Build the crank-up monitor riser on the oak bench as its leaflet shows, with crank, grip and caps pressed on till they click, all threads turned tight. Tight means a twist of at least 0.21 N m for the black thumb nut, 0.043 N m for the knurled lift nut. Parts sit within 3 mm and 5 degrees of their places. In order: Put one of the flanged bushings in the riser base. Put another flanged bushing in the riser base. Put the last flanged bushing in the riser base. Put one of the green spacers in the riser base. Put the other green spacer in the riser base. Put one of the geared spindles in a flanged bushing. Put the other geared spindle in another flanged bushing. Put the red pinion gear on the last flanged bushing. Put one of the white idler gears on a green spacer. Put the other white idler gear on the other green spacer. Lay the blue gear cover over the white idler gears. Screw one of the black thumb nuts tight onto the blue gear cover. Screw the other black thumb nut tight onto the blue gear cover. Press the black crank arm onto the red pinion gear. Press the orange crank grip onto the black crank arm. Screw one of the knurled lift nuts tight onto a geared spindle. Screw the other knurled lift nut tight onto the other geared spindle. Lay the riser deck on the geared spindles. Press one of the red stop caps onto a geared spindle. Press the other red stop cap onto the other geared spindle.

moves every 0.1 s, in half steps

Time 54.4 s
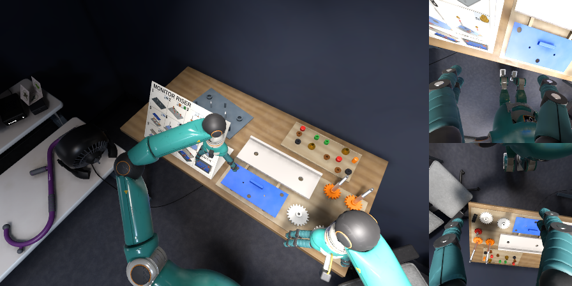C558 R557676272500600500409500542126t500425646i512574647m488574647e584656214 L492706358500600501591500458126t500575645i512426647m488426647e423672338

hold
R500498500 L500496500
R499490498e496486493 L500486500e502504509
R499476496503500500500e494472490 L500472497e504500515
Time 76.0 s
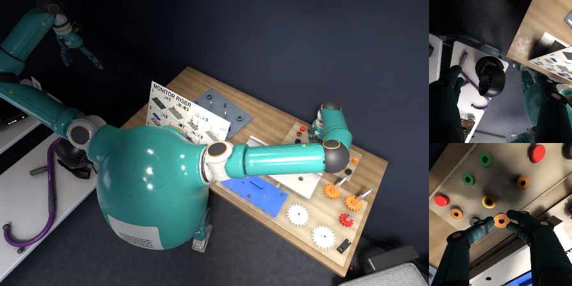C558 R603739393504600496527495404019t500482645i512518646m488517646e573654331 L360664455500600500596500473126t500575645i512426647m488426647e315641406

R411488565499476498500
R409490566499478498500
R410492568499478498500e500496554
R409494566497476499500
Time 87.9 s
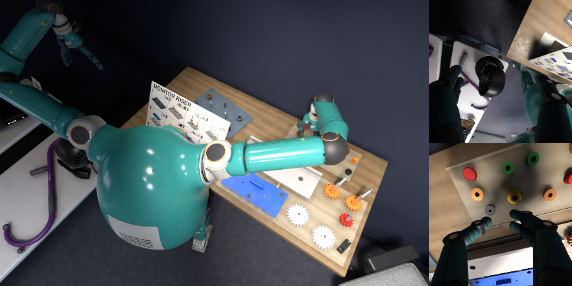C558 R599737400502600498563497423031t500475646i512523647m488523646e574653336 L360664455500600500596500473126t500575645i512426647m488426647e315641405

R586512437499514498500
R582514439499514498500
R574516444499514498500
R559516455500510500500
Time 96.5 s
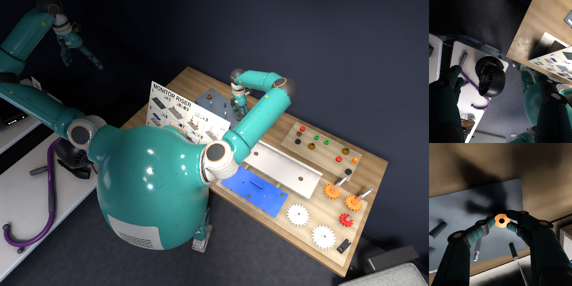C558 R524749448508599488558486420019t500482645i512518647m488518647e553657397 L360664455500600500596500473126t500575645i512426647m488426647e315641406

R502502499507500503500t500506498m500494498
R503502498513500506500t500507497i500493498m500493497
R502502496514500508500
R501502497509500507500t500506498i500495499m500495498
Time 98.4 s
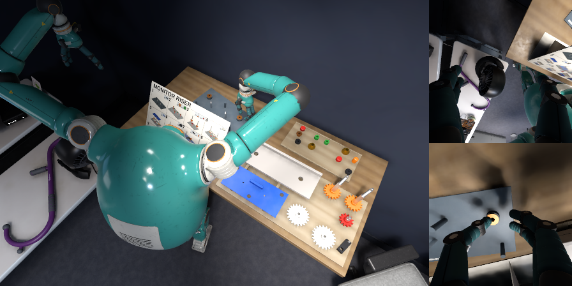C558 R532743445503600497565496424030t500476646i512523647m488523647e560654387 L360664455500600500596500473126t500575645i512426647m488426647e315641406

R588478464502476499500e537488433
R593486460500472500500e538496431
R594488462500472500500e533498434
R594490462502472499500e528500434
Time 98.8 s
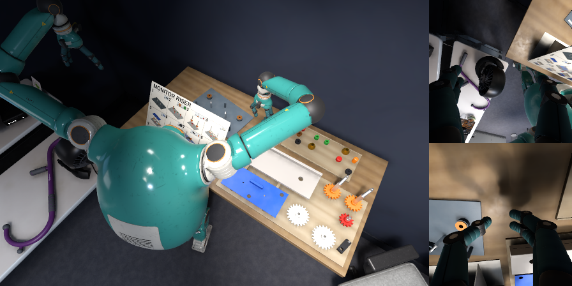C558 R551740436503600498578497438031t500476646i512523647m488524647e567652373 L360664455500600500596500473126t500575645i512426647m488426647e315641406

R596490461502472499500e523500437
R596492461500472500500
R594498462499472498500
R594500462499472498500
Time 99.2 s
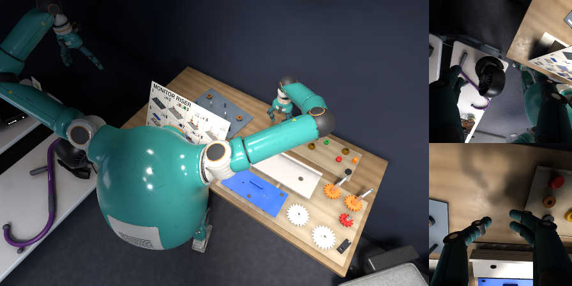C558 R572739428503600498590496456031t500476646i512523647m488524647e572653360 L360664455500600500596500473126t500575645i512426647m488426647e315641405

R594500462502474499500
R592502463502474499500
R583508467499476498500
R568512473499480498500
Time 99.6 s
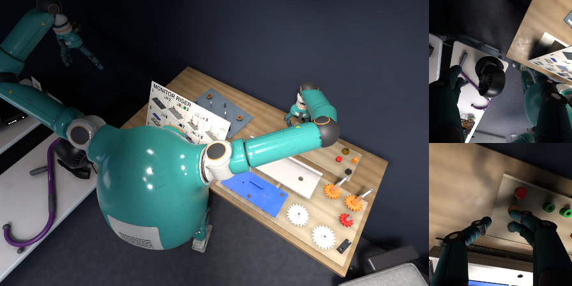C558 R590740420503600499596496473031t500476646i512523647m488524647e574655353 L360664454500600500596500473126t500575645i512426647m488426647e315641405

R547514481502486499500
R526514489502492499500
R510510494499496498500
hold
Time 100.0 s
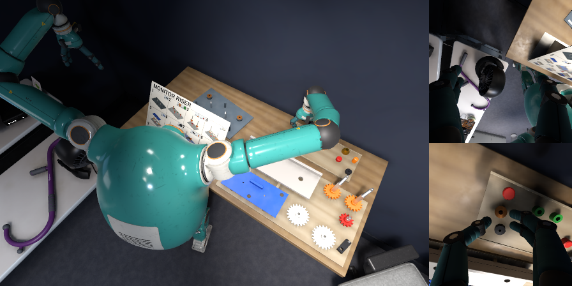C558 R595743418504600499597496478031t500476646i512523647m488524647e574656351 L360664455500600500596500473126t500575645i512426647m488426647e315641405

hold
hold
hold
R501518502
R504536502e499506514
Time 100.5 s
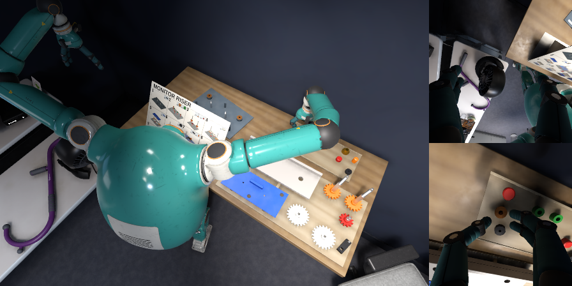C558 R595744418504600499597496478031t500476646i512523647m488524647e574657352 L360664455500600500596500473126t500575645i512426647m488426647e315641405

R503540501e499508514
R501530502e500508512
R500518500
R499514498
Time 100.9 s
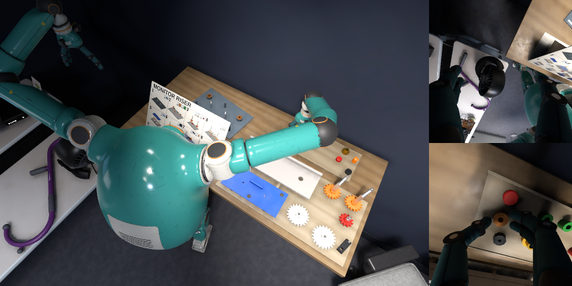C558 R596751418504600499597496478031t500476646i512523647m488524647e574658355 L360664455500600500596500473126t500575645i512426647m488426647e315641405

hold
hold
Rt500504500i500495500m500496500
Rt500505500i500494500m500495500
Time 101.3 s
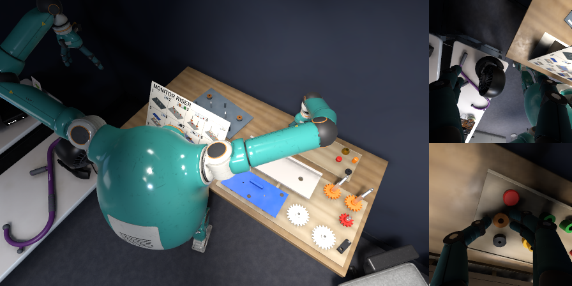C558 R596751418504600499597496478029t500476646i512522647m488523647e574659355 L360664455500600500596500473126t500575645i512426647m488426647e315641405

Rt500505500i500494500m500495500
Rt500504500m500495500
Rt500503499i500497499m500498499
Rt500506498i500494498m500497499
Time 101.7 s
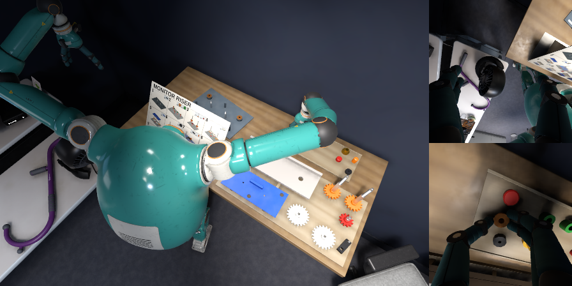C558 R596751418504600499597496478021t500480646i512518647m488518647e574659355 L360664455500600500596500473126t500575645i512426647m488426647e315641406

Rt500509497i500492497m500495498
Rt500508497i500493497
Rt500509497i500492497m500494498
hold
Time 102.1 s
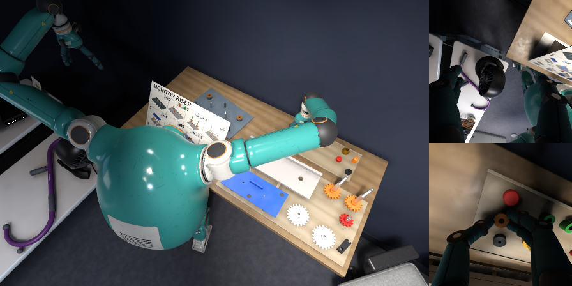C558 R596751418504600499597496478020t500481645i512518647m488518646e574659355 L360664455500600500596500473126t500575645i512426647m488426647e315641406

hold
R500488500
R496474500
R475466508
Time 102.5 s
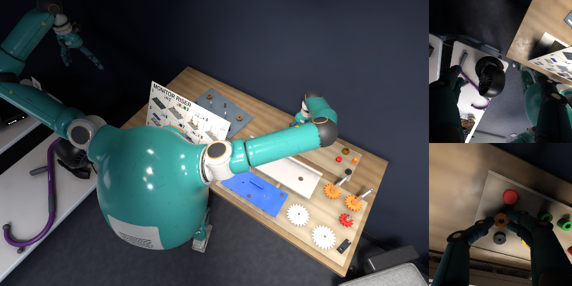C558 R596749418504600499597496478019t500481645i512518647m488518646e574658354 L360664455500600500596500473126t500575645i512426647m488426647e315641406

R448466515499500498500
R423466523498500497500
R406468526498502497500
R398472529498502497500e491480524
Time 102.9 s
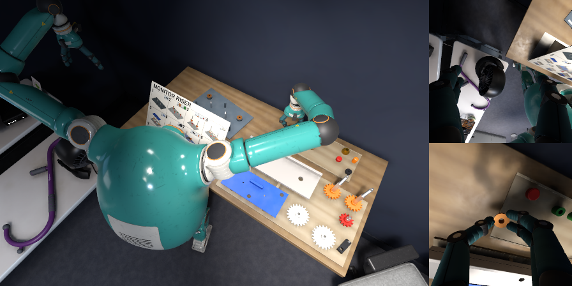C558 R581742423506600499597494477019t500481645i512518647m488518646e573655354 L360664455500600500596500473126t500575645i512426647m488426647e315641406

R398476529498500497500
R398478529498500497500
R397480527497502495500
R396482530
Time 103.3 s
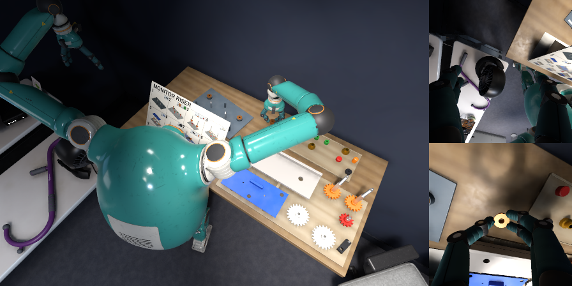C558 R559736429510599497597489477019t500481645i512518647m488518646e571651363 L360664455500600500596500473126t500575645i512426647m488426647e315641405

R398486529498500497500e474484562
R396486530498500497500
R398488529498502497500
R398490529498502497500
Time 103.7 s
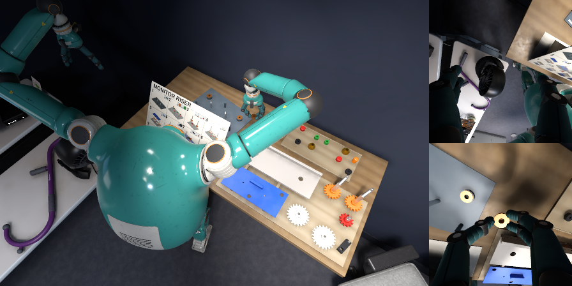C558 R537733435514599496596486476019t500481645i512518647m488517646e564649377 L360664455500600500596500473126t500575645i512426647m488426647e315641406

R395494528500502496500
R395498528500502496500e440490578
R395502531498500497500
R397506531498500497500
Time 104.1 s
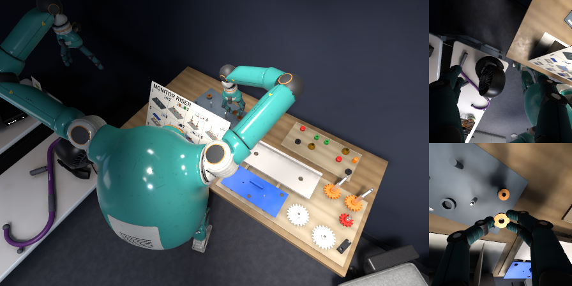C558 R514733442517598496595482475019t500481645i512518647m488517646e552647394 L360664455500600500596500473126t500575645i512426647m488426647e315641405

R398516529498500497500
R403526525500502496500
R412536525500502496500
R434544519e437526547
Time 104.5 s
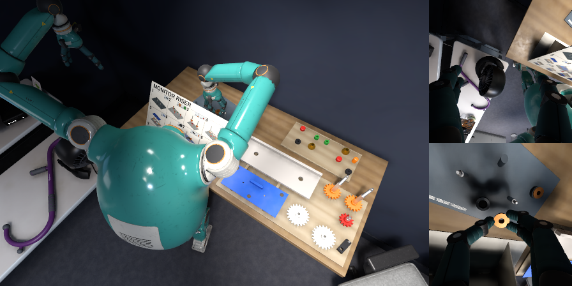C558 R496737447520598495594479475019t500481645i512518647m488517646e536652409 L360664455500600500596500473126t500575645i512426647m488426647e315641406

R461546512499500498500
R484536505
R494520501
R499508498
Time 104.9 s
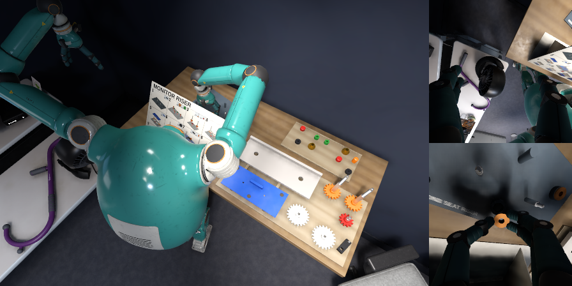C558 R488746449522597494594477475019t500481645i512518647m488517646e530656413 L360664455500600500596500473126t500575645i512426647m488426647e315641406

R500504500
hold
R500500500
hold
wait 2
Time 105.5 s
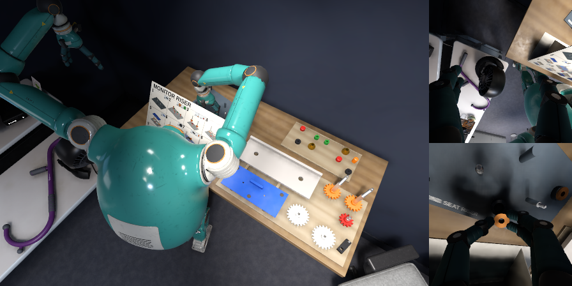C558 R488746449522597494594478475019t500481645i512518647m488517646e530656413 L360664455500600500596500473126t500575645i512426647m488426647e315641406

R503502512501500495500
R504506523501500490500
R503508521502500492500
R502508511
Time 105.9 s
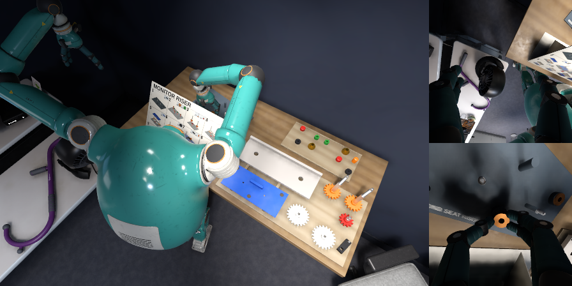C558 R489747453526596495593473474019t500481645i512518647m488517646e527657415 L360664455500600500596500473126t500575645i512426647m488426647e315641406

R502506503
R500504500
R497504499
R496502500
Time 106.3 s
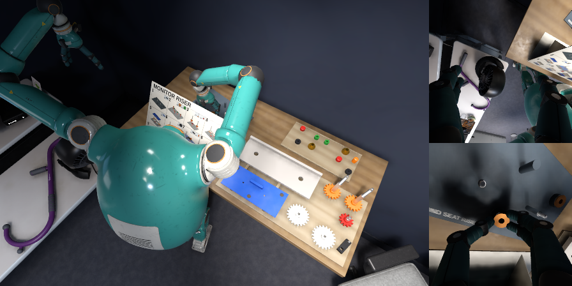C558 R489748453526596495593473474019t500481645i512518647m488517646e526658415 L360664455500600500596500473126t500575645i512426647m488426647e315641406

hold
R497500499499500503500
R500500500500500504500
R501500502502500508500
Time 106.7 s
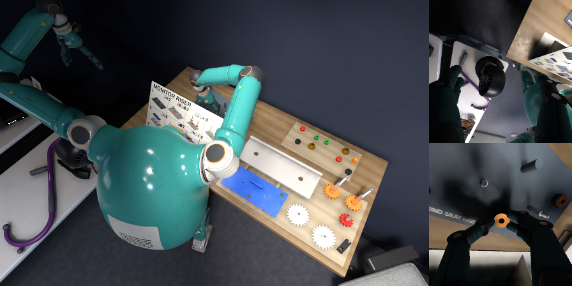C558 R489748453525597495593475474019t500481645i512518647m488518646e527658415 L360664455500600500596500473126t500575645i512426647m488426647e315641406

R503500501503500510500
R503500498503500512500
R503502498504500514500
R504502500504500514500
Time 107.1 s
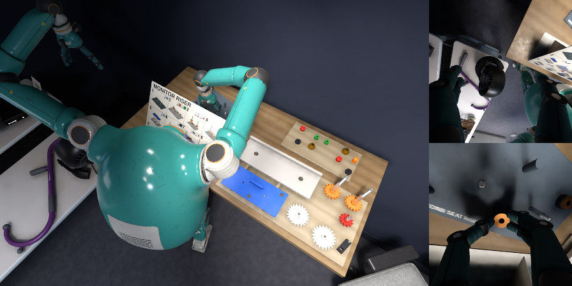C558 R489749453517599497595483474019t500481645i512518647m488518646e532658413 L360664455500600500596500473126t500575645i512426647m488426647e315641406

hold
R500500500
hold
hold
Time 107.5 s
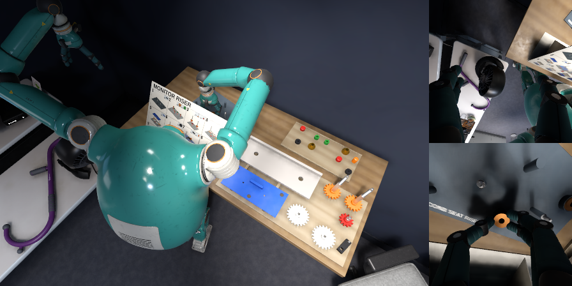C558 R489749453513599498596487474019t500481645i512518647m488518646e534659412 L360664455500600500596500473126t500575645i512426647m488426647e315641406

R502502499503500505500t500511496i500490497m500494498
R504502500506500510500t500516493i500486495m500489497
R504502500506500510500t500517493i500485495
R502502499503500510500t500513495i500489496m500492497
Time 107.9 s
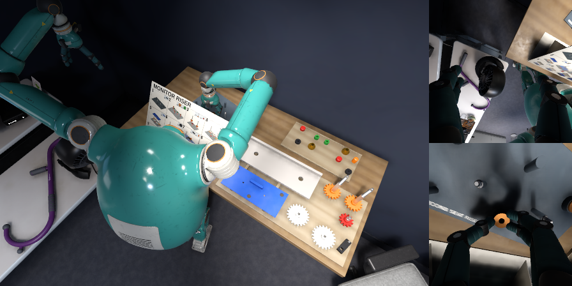C558 R490749453508600502596493474018t500482645i512518647m488517646e538659410 L360664455500600500596500473126t500575645i512426647m488426647e315641406

Rt500504499i500496499m500498499
R501500502501500502500t500499500i500501500m500502500
Rt500497500i500502500m500503500
Rt500496500i500503500m500504500
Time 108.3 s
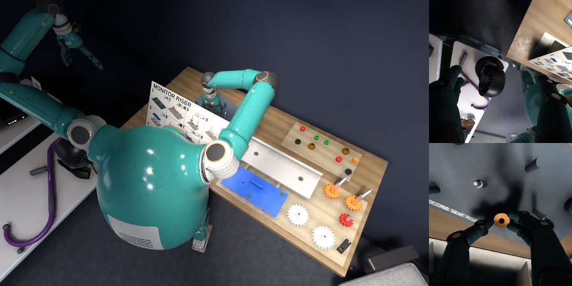C558 R490749453505600502596496474022t500480645i512520647m488519646e539659409 L360664455500600500596500473126t500575645i512426647m488426647e315641406

hold
Ri500502500
Rt500499500
Rt500499500m500501500
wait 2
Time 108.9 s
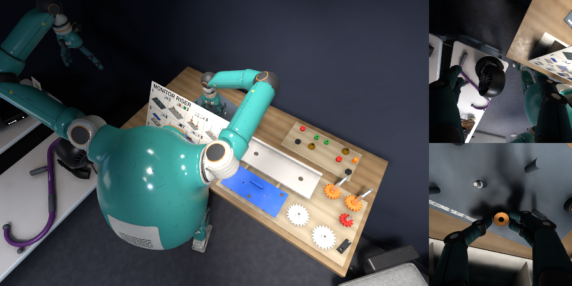C558 R490749453505600502596496474028t500477645i512522647m488522646e539659409 L360664455500600500596500473126t500575645i512426647m488426647e315641406

R499484487t500502499i500497499m500499500
R500466472500502500500t500508498i500493498m500495499
R515454451500508500500t500502499i500497499m500499500
R535456434498516501500t500508498i500493498m500494499e547458451
